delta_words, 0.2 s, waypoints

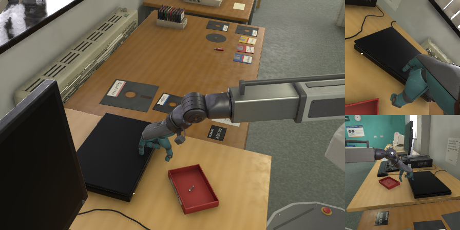R -13 761 792, 1 100 0, -96 1 27, 45, tips 15 3 122, 15 88 122, 6 36 87, -9 32 78, -18 32 70. Camera 813, 4 60 80, 100 -6 0

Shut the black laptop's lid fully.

R right 1 down 7 tipright 1 close 15t500500500i501491501m500500501r500500500l500500501
